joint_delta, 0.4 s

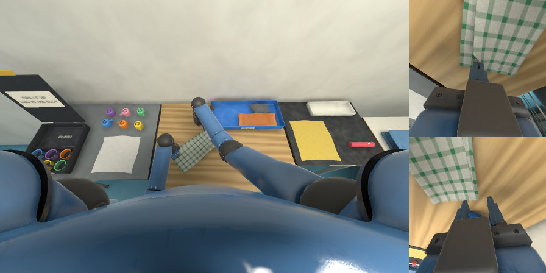R joints -27 34 55 -4 -92 -107, 568 15 841, -2 -8 -100, 73 68 -7, 44. L joints -6 -11 110 0 -100 -43, 370 183 817, 1 0 -100, -75 -66 0, 2. Torso joints 721. Base. Head 0 63. Camera 94 0 1627, 45 0 -89, 0 -100 0

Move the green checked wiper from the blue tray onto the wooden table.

L483498556501445518498 B500500500 E499499
